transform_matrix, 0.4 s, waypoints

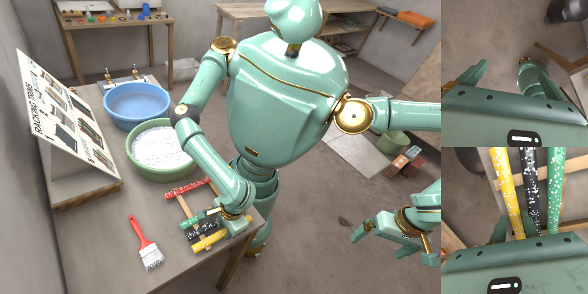R 481 108 818, 0 1 -100, -35 -94 -1, 32. L 300 471 936, 1 0 -100, 34 -94 0, 110. Base. Camera 823 216 1520, -63 -33 -70, -59 79 15
right matrix: 0.936 -0.352 -0.005 0.481 -0.352 -0.936 0.007 0.108 -0.007 -0.005 -1.000 0.818; gripper: 0.032
left matrix: 0.941 0.337 0.008 0.300 0.337 -0.941 -0.001 0.471 0.008 0.004 -1.000 0.936; gripper: 0.110
base: 0.000 0.000 0.000

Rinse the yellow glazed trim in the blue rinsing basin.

right matrix: 0.936 -0.353 -0.004 0.481 -0.353 -0.936 0.013 0.107 -0.008 -0.011 -1.000 0.805
left matrix: 0.941 0.337 0.008 0.300 0.337 -0.941 0.000 0.470 0.008 0.003 -1.000 0.936
